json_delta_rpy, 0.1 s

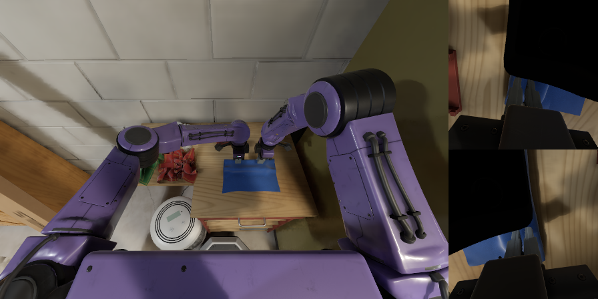R 513 -179 898, -1 5 -100, 100 1 -1, 8. L 513 -68 900, 0 -5 -100, -100 0 0, 9. Base. Head 0 54. Camera 123 0 1531, 58 0 -81, 0 -100 0

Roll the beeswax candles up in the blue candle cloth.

{"right": {"position": {"x": 0.5, "y": 0.0, "z": -3.4}, "grip": 0.10}, "left": {"position": {"x": 0.5, "y": 0.0, "z": -3.4}, "grip": 0.10}}
